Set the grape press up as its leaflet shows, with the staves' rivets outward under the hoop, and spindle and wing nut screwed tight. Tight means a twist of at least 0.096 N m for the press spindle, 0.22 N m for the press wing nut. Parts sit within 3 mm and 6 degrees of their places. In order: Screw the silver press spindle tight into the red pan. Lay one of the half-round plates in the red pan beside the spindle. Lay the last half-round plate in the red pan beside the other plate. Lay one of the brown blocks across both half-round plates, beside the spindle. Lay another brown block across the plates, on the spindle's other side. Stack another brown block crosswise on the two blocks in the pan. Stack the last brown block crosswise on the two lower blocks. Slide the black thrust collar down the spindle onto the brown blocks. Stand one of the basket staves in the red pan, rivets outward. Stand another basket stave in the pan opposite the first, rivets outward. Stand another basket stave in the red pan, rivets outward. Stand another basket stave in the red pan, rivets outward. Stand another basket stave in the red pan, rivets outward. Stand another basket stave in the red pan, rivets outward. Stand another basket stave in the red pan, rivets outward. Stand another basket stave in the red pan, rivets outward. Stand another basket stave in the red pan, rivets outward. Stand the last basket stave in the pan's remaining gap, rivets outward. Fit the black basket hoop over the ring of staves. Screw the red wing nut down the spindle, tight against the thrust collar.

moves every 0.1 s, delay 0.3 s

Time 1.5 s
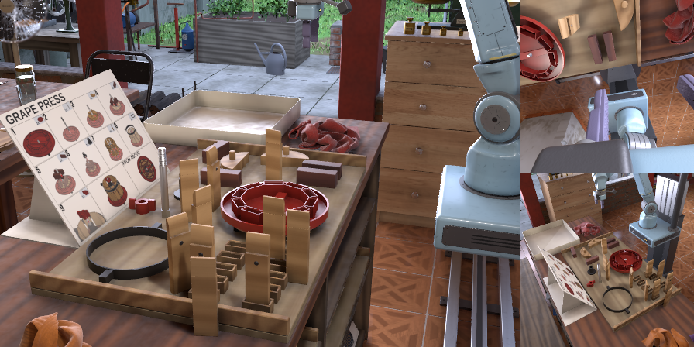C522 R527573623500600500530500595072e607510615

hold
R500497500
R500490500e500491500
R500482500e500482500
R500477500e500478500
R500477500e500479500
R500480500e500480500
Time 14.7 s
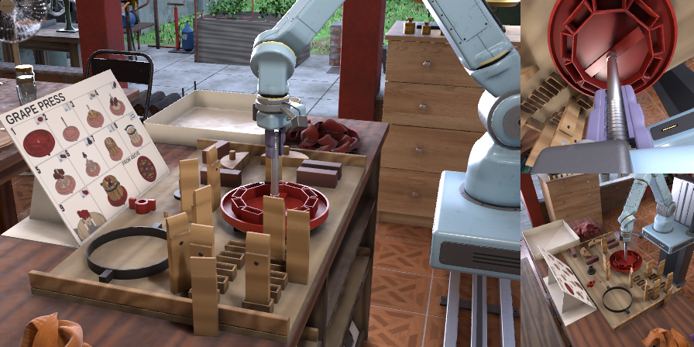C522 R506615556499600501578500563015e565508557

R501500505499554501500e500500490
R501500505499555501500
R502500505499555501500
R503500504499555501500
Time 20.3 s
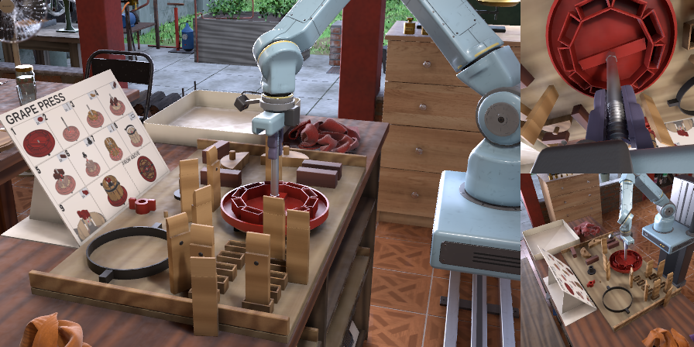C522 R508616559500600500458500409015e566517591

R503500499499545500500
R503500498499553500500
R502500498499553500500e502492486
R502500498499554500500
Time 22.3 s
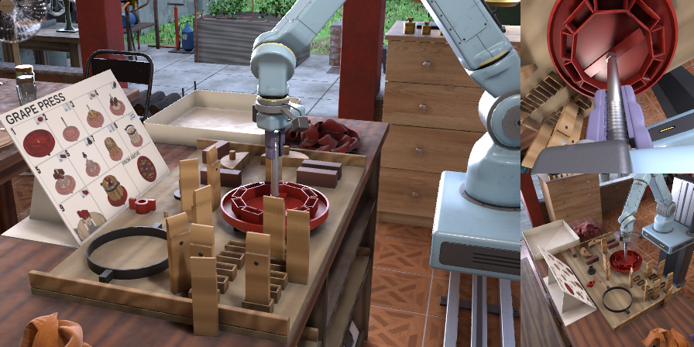C522 R506616556499600501569500572015e565509558

R500500505499555501500
R501500505499556501500
R502500505499556501500e500500487
R502500504500555501500e500500487
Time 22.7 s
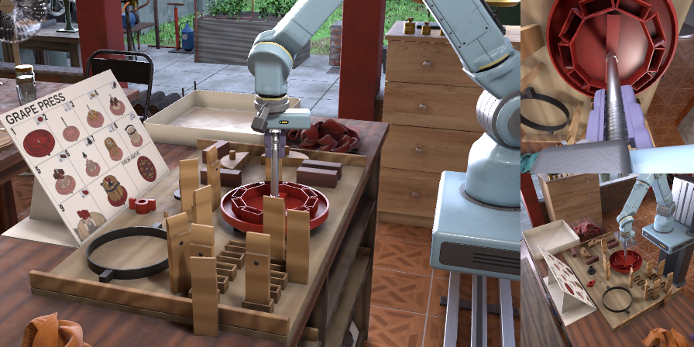C522 R505616557500600500599500484015e564509551

R503500504500555501500e500501484
R503500503500555501500
R503500503500556500500
R504500502500556500500
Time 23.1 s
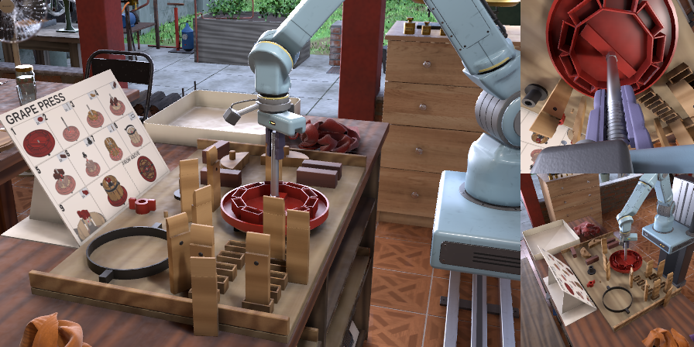C522 R506616558500600500553500415015e564509544

R504500502500555500500
R502500502500539500500
R501500502500517501500
hold
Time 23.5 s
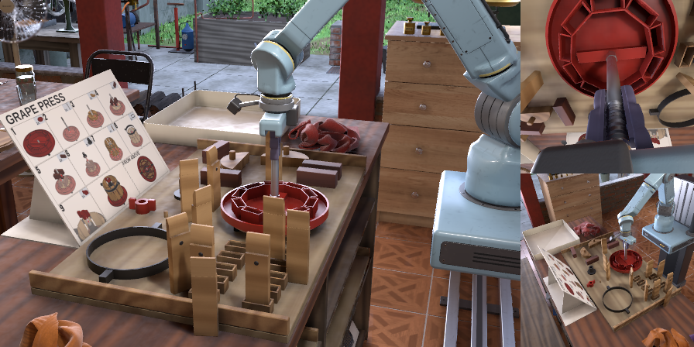C522 R508616558499600500472500404015e564511535

hold
R500500503500500500513
hold
hold
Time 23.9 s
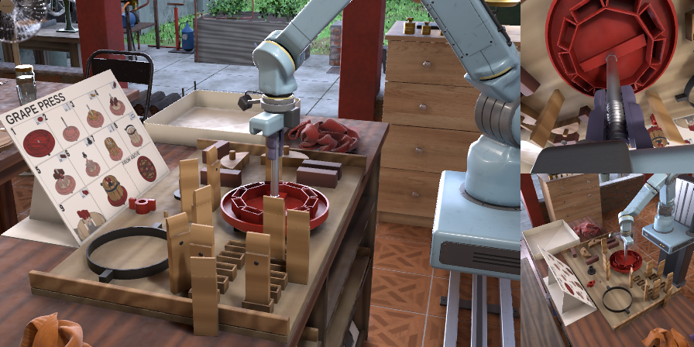C522 R508616558499600500449500414015e564512530

hold
R500500500500492500500
R498500502500471500500
R497500503500453500500
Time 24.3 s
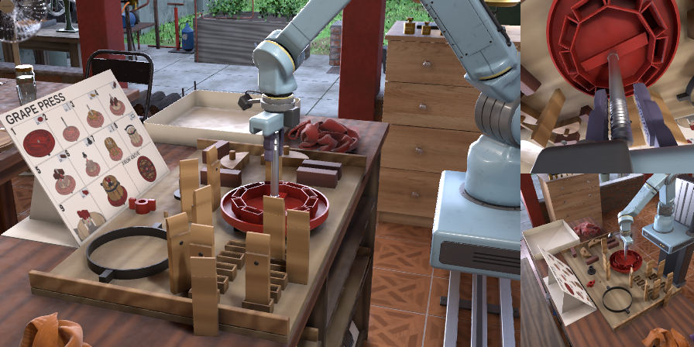C522 R508616559499600500449500414028e563512530

R496500502500446500500
R495500500500445500500
R495499498500445500500
R496500497501446500500e501497521
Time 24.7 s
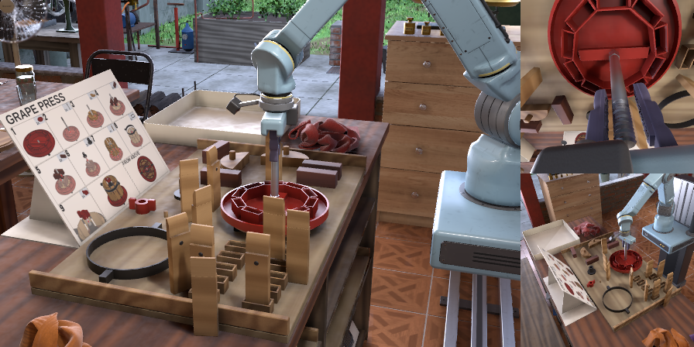C522 R507616560499600500486500401028e564511535

R496500496501445501500e501498521
R497500496500445500500
R498500495500445500500
R499500495500445500500
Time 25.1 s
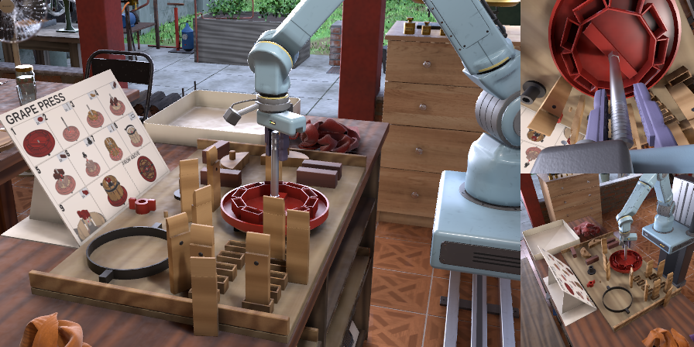C522 R505616559499600500573501431028e564509544

R500500495501445500500
R501500495501445500500
R502500495500445500500
R503500496500445500500
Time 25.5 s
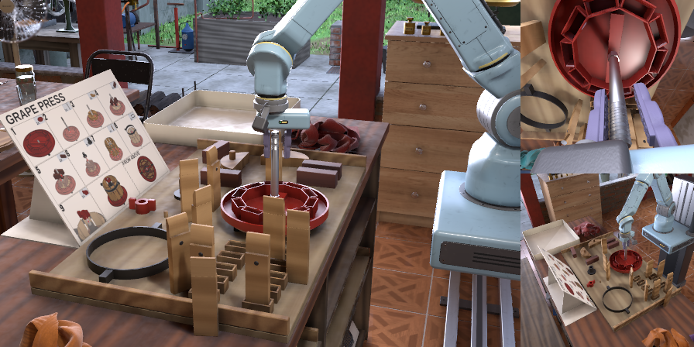C522 R505616557499600500600501509028e564509552

R504500497501445500500
R505500497501446500500
R505500498500445500500
R505500500500446500500
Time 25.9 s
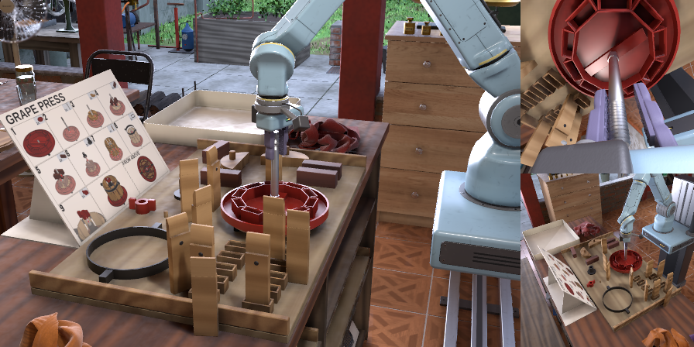C522 R506616555499600500558501581028e564509559

R505500501500445501500
R505500501500445501500
R505500503500445500500
R504501504501446500500
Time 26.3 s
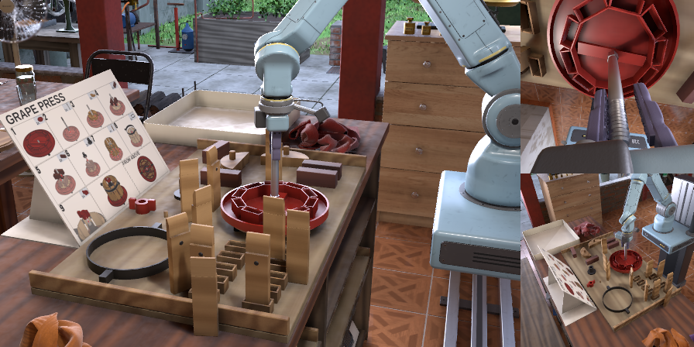C522 R508616555500600500479500598028e565509566

R503501504500445501500e502506523
R502500504500446500500
R501500505500446500500
R499500504500448501500
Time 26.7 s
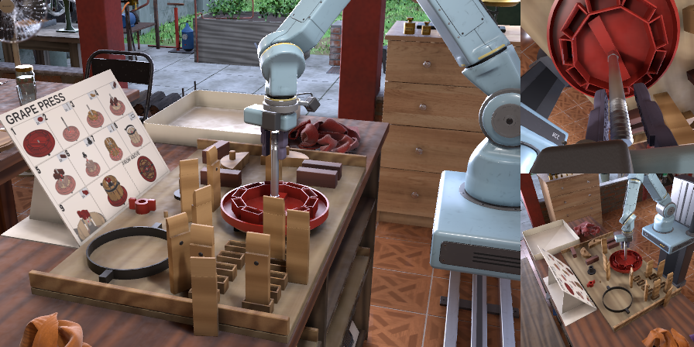C522 R510616556500600500413500549028e567510574

R499500505500447501500
R498500505500448500500
R497500503500448500500
R496501502500450500500
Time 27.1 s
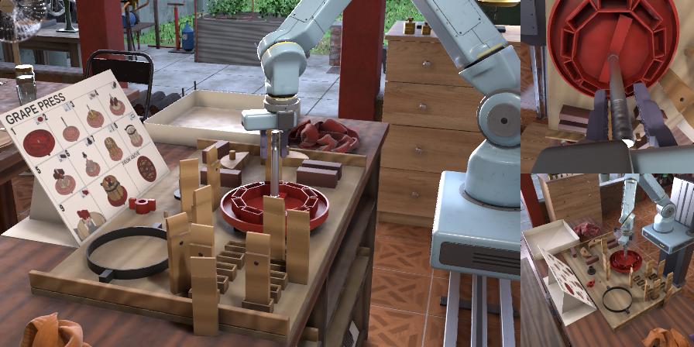C522 R510616558499600500405499469028e567513583

R497500501500468501500
R498500499500488500472
R499500498500498500500
hold
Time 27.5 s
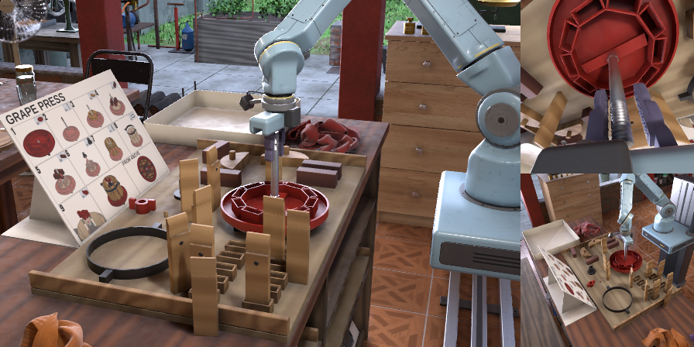C522 R509616559500600500451500413028e566517590

hold
hold
hold
hold
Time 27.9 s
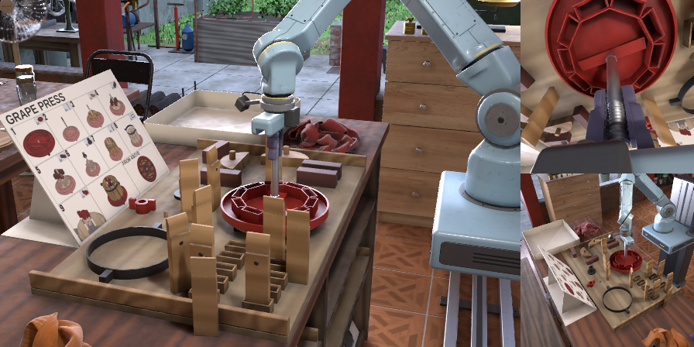C522 R508616559500600500456500410016e566518591

hold
R502500500499522500500
R503500499499545500500
R503500498499552500500e502491487
R503500498499553500500
R502500497499554500500
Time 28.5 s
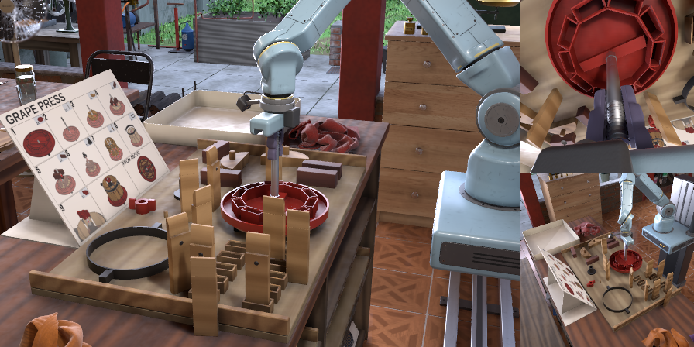C522 R508616559500600500452500413015e566517589

R501500497499556500500
R500500497499556500500
R500500497500556500500
R499500498500556500500
